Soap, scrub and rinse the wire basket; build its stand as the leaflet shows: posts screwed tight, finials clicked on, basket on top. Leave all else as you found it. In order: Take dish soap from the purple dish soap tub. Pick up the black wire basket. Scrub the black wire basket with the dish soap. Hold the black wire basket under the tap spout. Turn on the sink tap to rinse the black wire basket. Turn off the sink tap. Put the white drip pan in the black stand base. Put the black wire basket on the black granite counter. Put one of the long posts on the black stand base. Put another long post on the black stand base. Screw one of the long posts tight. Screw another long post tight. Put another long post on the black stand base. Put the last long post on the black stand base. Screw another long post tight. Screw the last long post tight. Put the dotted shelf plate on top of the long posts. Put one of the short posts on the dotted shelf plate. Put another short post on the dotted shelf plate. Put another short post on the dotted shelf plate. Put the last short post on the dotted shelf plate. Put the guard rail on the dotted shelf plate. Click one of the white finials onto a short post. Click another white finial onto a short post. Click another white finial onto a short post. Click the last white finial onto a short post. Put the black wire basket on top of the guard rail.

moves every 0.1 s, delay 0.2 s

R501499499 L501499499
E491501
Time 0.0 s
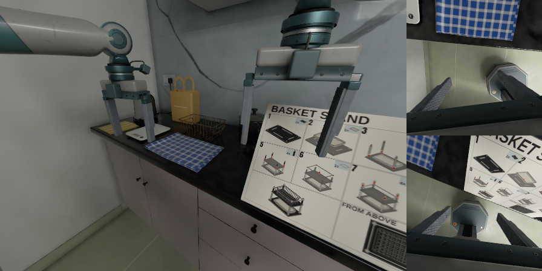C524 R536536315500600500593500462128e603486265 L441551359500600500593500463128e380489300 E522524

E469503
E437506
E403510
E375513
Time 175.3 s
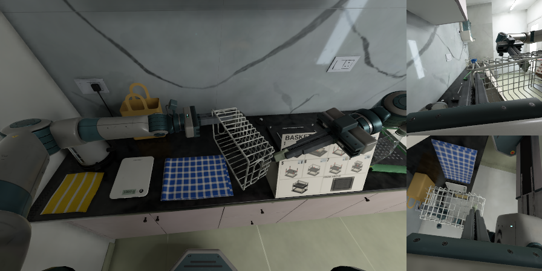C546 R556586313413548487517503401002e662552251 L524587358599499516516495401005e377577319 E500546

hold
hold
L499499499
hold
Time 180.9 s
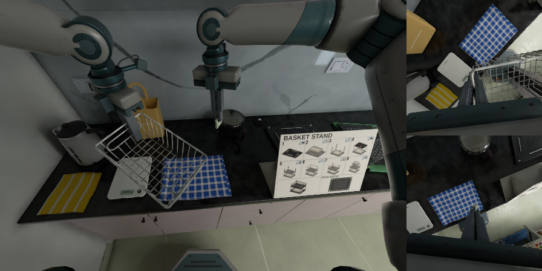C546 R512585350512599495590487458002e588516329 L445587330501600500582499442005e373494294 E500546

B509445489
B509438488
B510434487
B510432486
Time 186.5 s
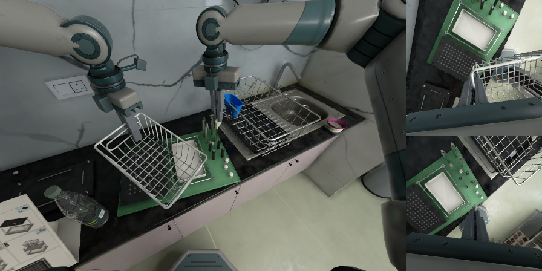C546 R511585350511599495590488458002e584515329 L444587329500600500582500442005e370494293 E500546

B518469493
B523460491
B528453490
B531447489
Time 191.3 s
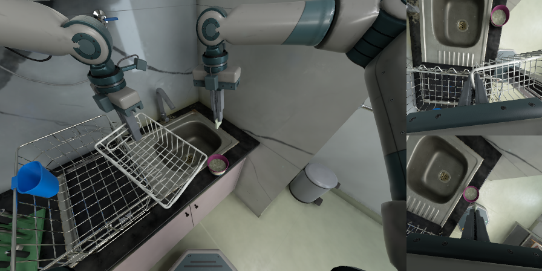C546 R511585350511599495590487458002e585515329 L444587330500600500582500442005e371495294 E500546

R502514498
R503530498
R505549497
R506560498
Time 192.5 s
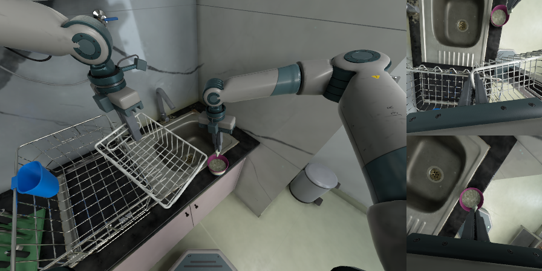C546 R514632349511599495589488457002e587543335 L444587330500600500582500442005e371494293 E500546

R503527498
hold
hold
hold
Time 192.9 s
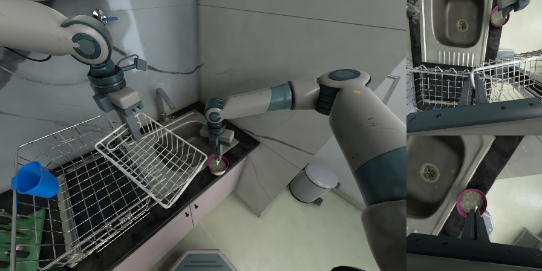C546 R515644349511599495589488457002e587551335 L444587330500600500582500442005e371494293 E500546

hold
R505510502
R509521505
R510532505e499520500
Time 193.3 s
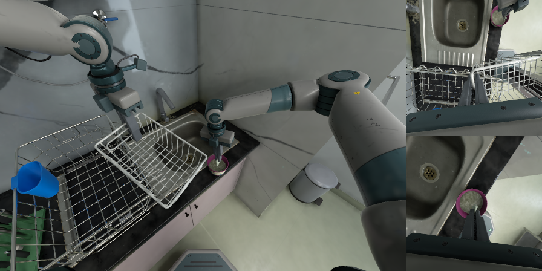C546 R515645349511599495589488457002e587551335 L444587330500600500582500442005e371494294 E500546

R506535504e495520501
R499531503
R494526503
R490518505
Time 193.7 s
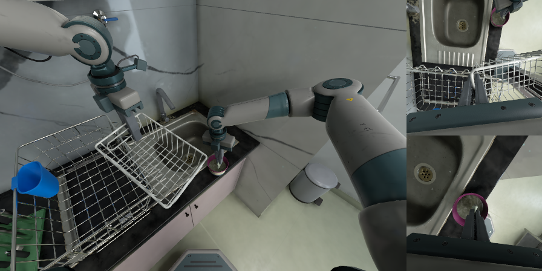C546 R517656351511599494589488457002e586557335 L444587330500600500582500442005e370494293 E500546

R490514504
R493509503
hold
hold
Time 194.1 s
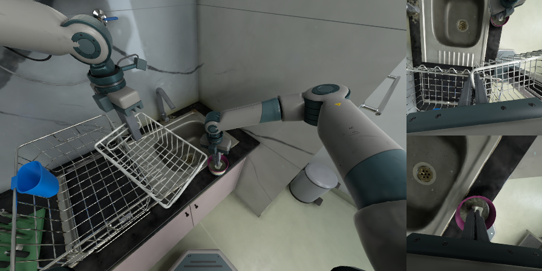C546 R514661352511599495589488457003e583561336 L444587330500600500582500442005e371494293 E500546

R500501499
hold
hold
R500500499500500500533
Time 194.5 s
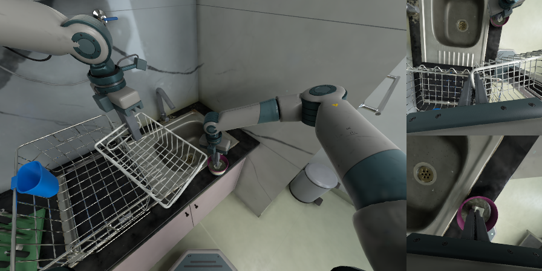C546 R514661353511599495589488457003e582561336 L444587330500600500582500442005e371494294 E500546

hold
hold
hold
hold
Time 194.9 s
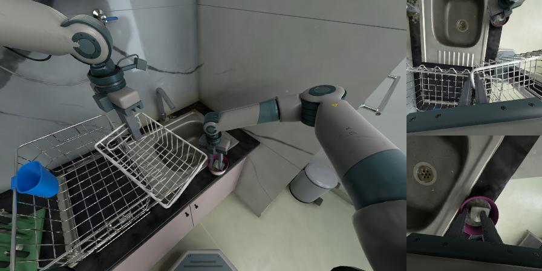C546 R514662353511599495589488457036e582561336 L444587330500600500582500442005e371494293 E500546

hold
R501492499
R501478499
R503461500
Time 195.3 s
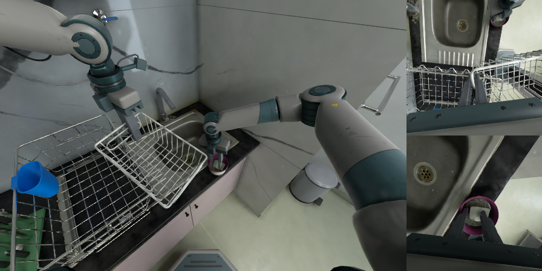C546 R514661353511599495589488457036e582561336 L444587330500600500582500442005e371494293 E500546

R506446501500499501500
R516442502500497502500e522463494 L503502505499497499500
R530445506501495503500 L506508517498493498500e505514518
R543453509501493504500 L511516533497487497500e509523530
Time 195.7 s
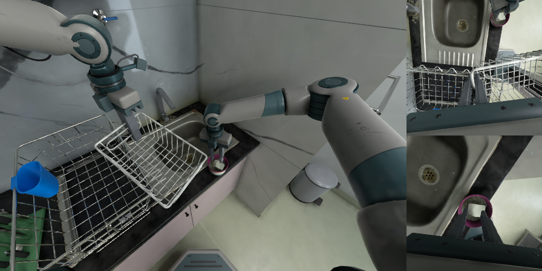C546 R516647353510599495590489458036e587552335 L444587330501600500582500443005e371494294 E500546

R552460512501491505500 L515523546497482496500e515527537
R556465514500490505500 L517527555496479496500
R557466514500489506500 L518529558496478495500
R550461515501488506500 L517530557497477495500
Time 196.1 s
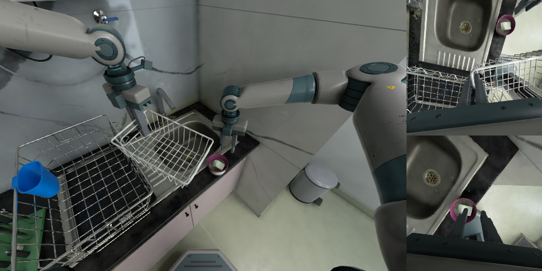C546 R530633357505600497594494466036e603543328 L447594343504600496591495458005e375502304 E500546

R539454517501486508500 L517531555497477495500e527526535
R518449519502485508500 L514536548497477495500e525526531
R492448520502484509500 L511544536497477495500e515536527
R468451520502485508500 L507547522497479495500e503543521
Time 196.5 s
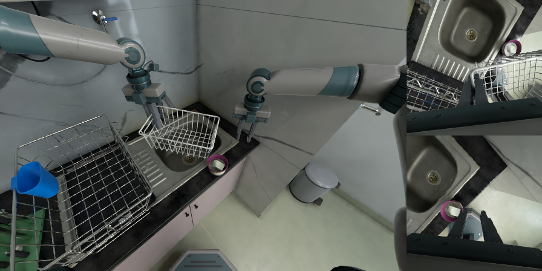C546 R544619363497600499598503481036e617539319 L453605362510599493598489484005e383510315 E500546

R451457517501487507500 L502545510498482496500e496540514
R443461515501488506500 L500533503499488496500
R440464513501489506500
R446468510501490505500
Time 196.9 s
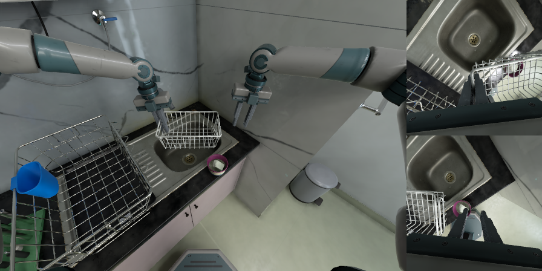C546 R532604369489599499599511496036e611533322 L455620367515599493599485506005e384521320 E500546

R455473508501492505500 L501500498500499499500
R470482505
R484490503501497502500
hold
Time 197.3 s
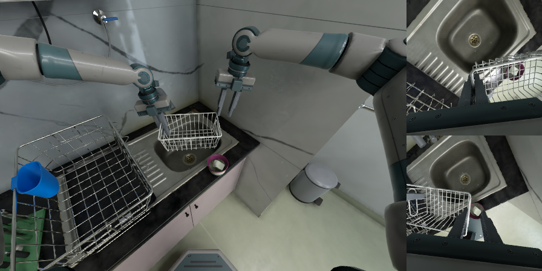C546 R516595373484599498598516506036e599531328 L455621367517598494598484508005e383523320 E500546

hold
hold
R500499498
hold
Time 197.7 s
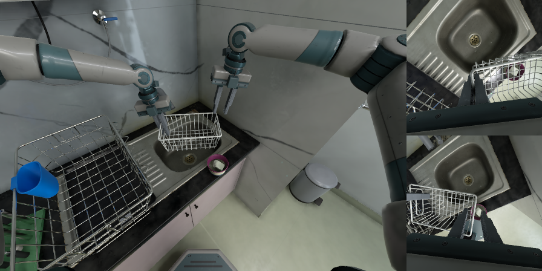C546 R514594373483599499598517508036e598531328 L455622367516598493598484508005e383523320 E500546

hold
L500498499
R499499499
hold
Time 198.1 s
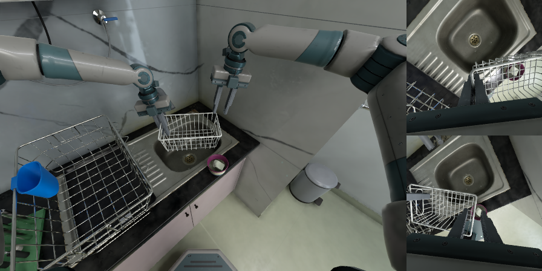C546 R514594373483599499598517508036e598531328 L455622367516598493598484508005e383523320 E500546

hold
L500498499
hold
hold
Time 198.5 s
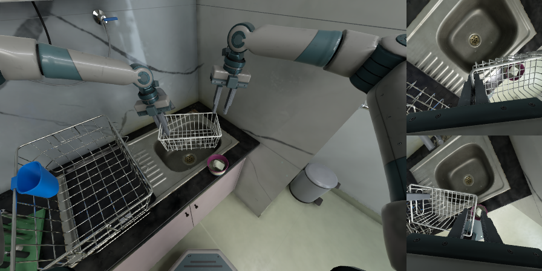C546 R514594373483599499598517508036e598531329 L455621367516598493598484508005e383523320 E500546

R499513499e498506502
R496527499501500501500e499513503
R494539499
R493543499
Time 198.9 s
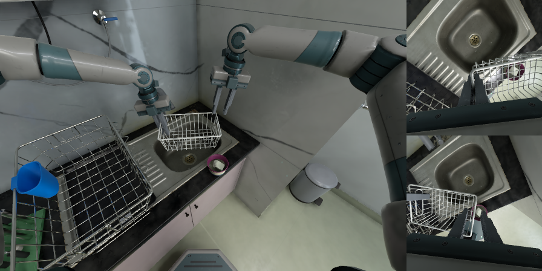C546 R513598373483598499598517508036e598532329 L454621368516598494598484508005e383523320 E500546

R493543499
R493543498
R493539498
R494534498e492518505
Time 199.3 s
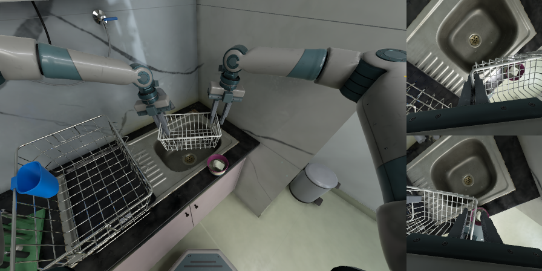C546 R511612373482598499598518508036e597540331 L454621368516598493598484508005e383523320 E500546

R496522498e495512503
hold
hold
hold
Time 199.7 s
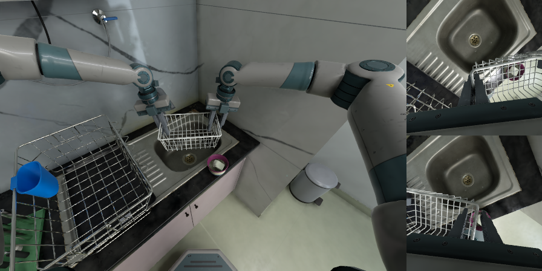C546 R509621373482598499598518508036e595544332 L454621368516598493598484508005e383523320 E500546

hold
R500500499500500500464
hold
hold
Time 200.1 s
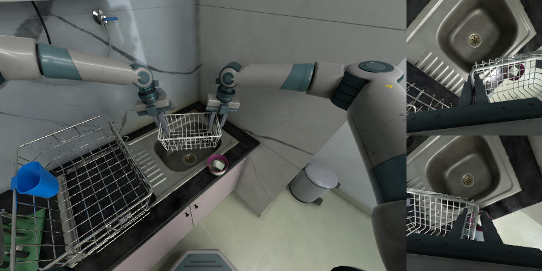C546 R509621373482598500598518508031e595544332 L454621368516598493598484508005e383523320 E500546

hold
R499497498
hold
hold
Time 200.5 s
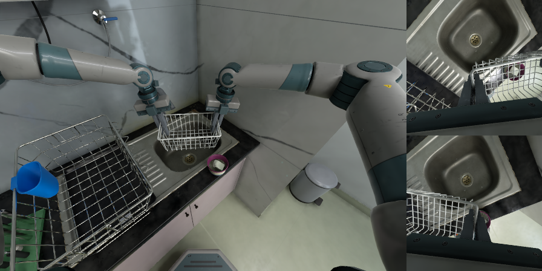C546 R510622373483599499598517508005e595544332 L454621368516598493598485508005e383523320 E500546

hold
hold
hold
L502499498500500500513
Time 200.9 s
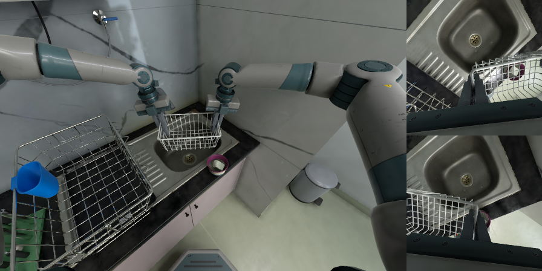C546 R510622373484599500598516508005e595544332 L454621368516598493598484508005e383523320 E500546

hold
hold
hold
hold
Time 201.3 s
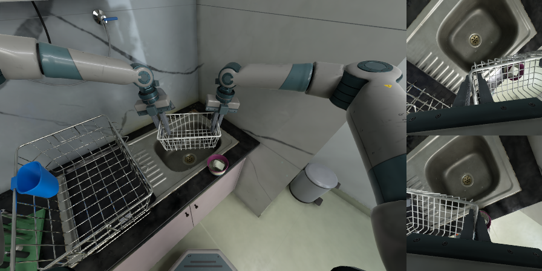C546 R509622373483598500598517508005e595544332 L455621367516599493599485508018e384523320 E500546

hold
L499491499
L497477500
L494460502
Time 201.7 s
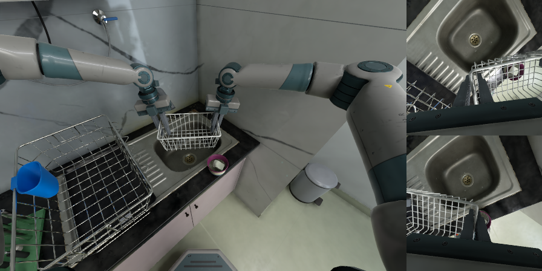C546 R509622373483598500598517508005e595544332 L455621367516598493598484508018e383523320 E500546

L491445502e495478488
L491442502e497476488
L492448501e498478489
L492462502502502500500
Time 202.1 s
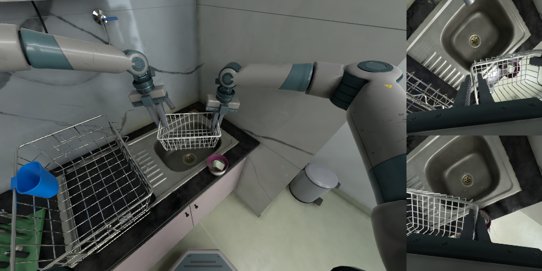C546 R509622373483598500598517508005e595544332 L452606368516598494598484508018e381516316 E500546

L491477505505506499500
L488488507509510499500
L484494508513514499500
R501492504502499501500 L482495510516516499500
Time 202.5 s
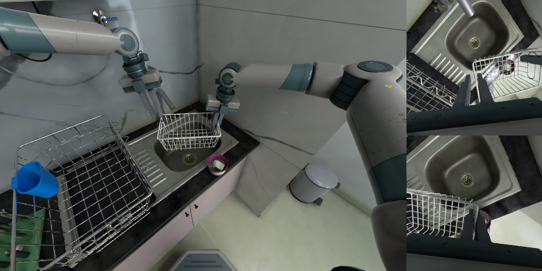C546 R509622373483598500598517508005e595544332 L449596370517599497599483502018e378512313 E500546

R504480513505498501500 L481494510517517499500
R508464525508497501500 L481493511517517499500
R511452535511496502500 L481493511517517499500e476508482
R512444541512495502500 L482494510517518499500e476510481
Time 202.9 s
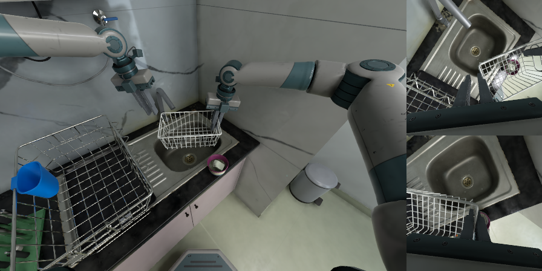C546 R510617377483598503598517511005e596542331 L443595374519597512597483481018e370514307 E500546

R513441543513495502500 L482494510517518499500
R512445539513496502500e502477495 L482493510517518499500
R511453533511497502500 L482493510517517498500
R508467523508497502500 L482493510516517498500
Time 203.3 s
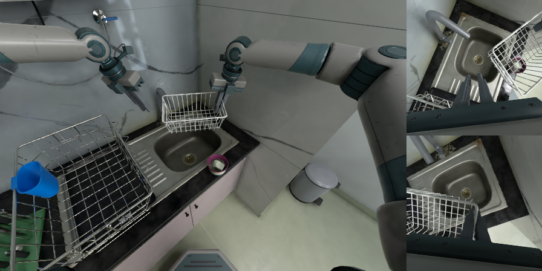C546 R514599391480597516597517519005e597534330 L437593378524594526590488458018e361517300 E500546

L483493510516517499500
R502492504 L485493509515516499500
R501497500 L487494507513513499500
L491496504509509499500
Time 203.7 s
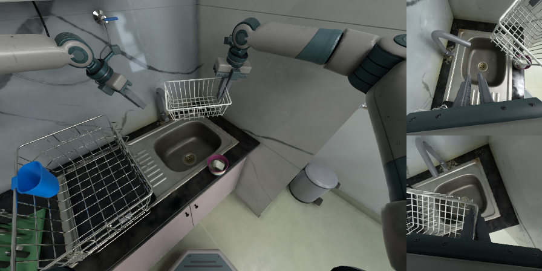C546 R516591397479595522596516522005e598531329 L431591382532587536580496440018e353524293 E500546

hold
L499498500503502500500
hold
hold
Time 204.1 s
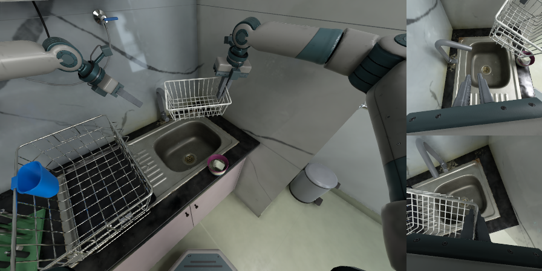C546 R516591397479595522596516522005e598531329 L428590383536584541575500434018e350527290 E500546

hold
R502511506505500502500 L502509509
R504524514511499503500 L503519520500500499500
R507539523517498505500 L505532534501500499500e517513529
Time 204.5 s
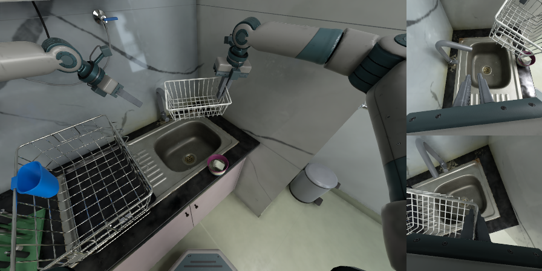C546 R516591398479595523596516522005e598531329 L428591384536584541575500434018e350527290 E500546

R509547529521497506500 L506539543e522516535
R510551531523497507500 L506544547502500499500e525521538
R509552530524496507500 L505546548e527526539
R508552529524496506500 L505546548502500499500e528529537
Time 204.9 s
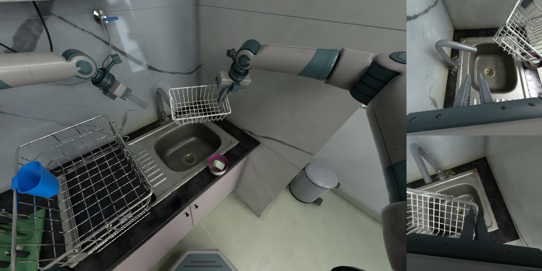C546 R518606407474587542595515527005e605542327 L429603396537583541574500433018e356532299 E500546

R507551529525496506500 L504546548502500499500e531532538
R507551529525497506500 L505546549503500499500e533537537
R507550529525497507500 L505546549503499499500e536540537
R504546527525497507500 L505546549503499499500e538544535
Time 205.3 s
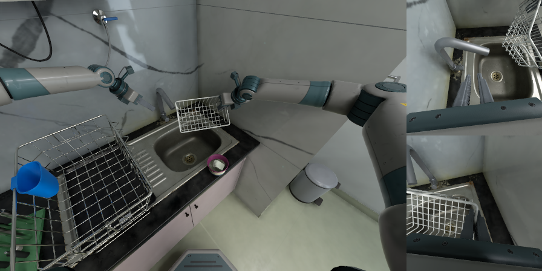C546 R521623417467571563593512535005e610559325 L431618413539582542574499433018e365541311 E500546

R498539526525497507500 L505545549
R489529522525498507500 L506544546502499499500
R479518519525499507500 L507543542502499499500
R471508517525499508500 L509538534
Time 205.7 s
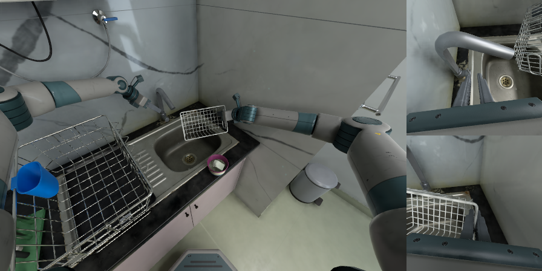C546 R520637426461549578591508541005e610584320 L432634429539581543574500433018e377556321 E500546

R468502516525500508500 L510533526
R467499515524500508500 L511526518
R468498513523501508500 L511522513
R473499511520501507500e425572468 L508515507501500500500
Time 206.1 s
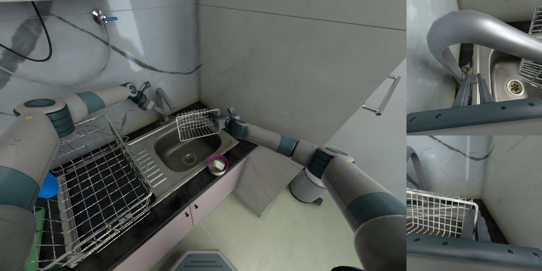C546 R510639432457523587590504544005e597611312 L435646439540580544574499433018e391568328 E500546

R478501508517501506500
R487503504 L502501500
R494504500505502502500
R500501499
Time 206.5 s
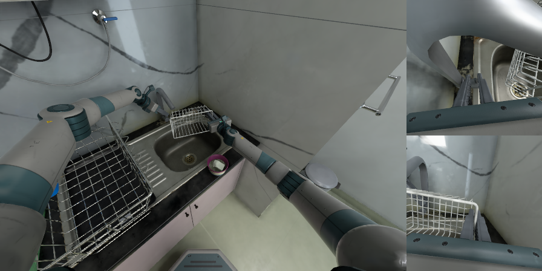C546 R502639436456502590590500544005e576631302 L437650441540580544574500433018e396572329 E500546

hold
hold
hold
hold
